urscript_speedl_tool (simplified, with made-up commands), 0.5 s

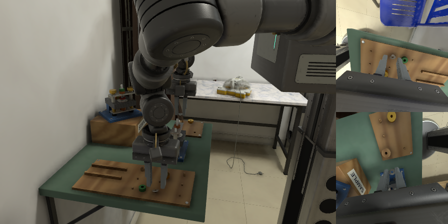R 54 325 882, 0 100 0, 98 0 -19, 17. L -25 394 531, 0 100 0, -98 0 20, 27. Base. Camera 435, 1 35 94, 100 -2 0

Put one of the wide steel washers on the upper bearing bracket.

right: speedl(in_tool([-0.132, 0.011, -0.058, 0.00, 0.00, 0.06]), a=5)
right: rq_move(232)
left: speedl(in_tool([0.000, 0.000, 0.000, 0.00, 0.00, 0.00]), a=5)
left: rq_move(193)
set_base([0.000, 0.000, 0.000])
